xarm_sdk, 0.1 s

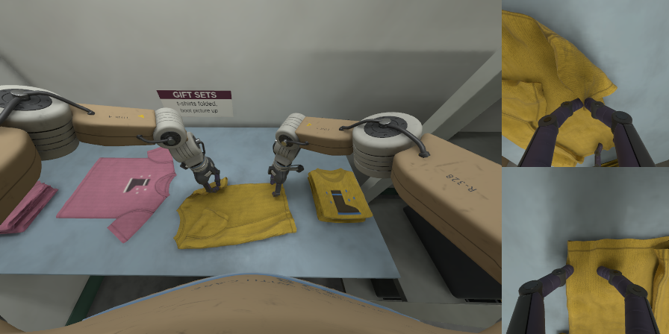R 452 -92 22, -1 8 -100, -100 -6 0, 35, tips 0 -26 146, 0 25 146. L 433 131 67, 9 -20 -98, 96 -24 14, 0, tips 0 6 147, 0 -10 148. Base. Head 0 52. Camera 95 1 621, 61 0 -79, 0 -100 0
right.set_servo_cartesian([451.7, -91.9, 21.5, 179.9, 4.9, -86.3])
right.set_gripper_position(235)
right.move_thumb(0.0, -26.0, 145.9)
right.move_index(0.0, 25.4, 146.4)
left.set_servo_cartesian([433.5, 131.1, 66.9, 172.0, 10.0, 74.4])
left.set_gripper_position(0)
left.move_thumb(0.0, 5.8, 147.4)
left.move_index(0.0, -9.6, 148.2)
base.move(0.0, 0.0, 0.0)
head.move(0.1, 52.0)

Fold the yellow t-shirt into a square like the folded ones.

right.set_servo_cartesian([451.7, -90.9, 14.9, 180.0, 4.9, -86.3])
right.set_gripper_position(237)
right.move_thumb(0.0, -26.5, 146.1)
right.move_index(0.0, 26.4, 146.4)
left.set_servo_cartesian([433.5, 131.0, 66.9, 172.0, 10.0, 74.4])
left.move_thumb(0.0, -22.4, 129.0)
left.move_index(0.0, 31.3, 120.7)
base.move(0.1, 0.0, 0.0)
